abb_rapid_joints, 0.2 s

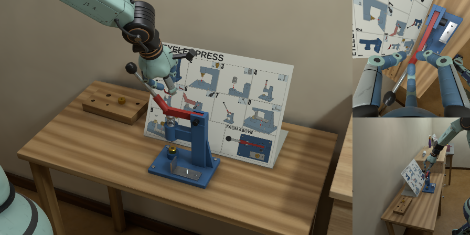R joints 48 10 115 39 33 121, 378 -324 1051, 43 -9 -90, -85 29 -43, 22, tips 0 -19 146, 16 10 147, -16 10 146. Torso joints 279. Base. Camera -668 -692 1748, 77 26 -59, 29 -96 -4
MoveAbsJ [47.9,10.2,115.5,38.9,33.3,121.3], vmax, fine, tool0;
g_MoveTo 21.8;
Set_thumb [0.0,-19.2,146.4];
Set_index [16.2,9.8,146.6];
Set_middle [-16.0,9.6,146.4];
Set_torso [278.7];
Set_base [0.0,0.0,0.0];

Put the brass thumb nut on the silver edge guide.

MoveAbsJ [45.6,10.2,111.9,34.9,35.0,112.9], vmax, fine, tool0;
g_MoveTo 22.1;
Set_thumb [0.0,-19.0,146.3];
Set_index [16.6,10.0,146.9];
Set_middle [-15.8,9.9,146.4];
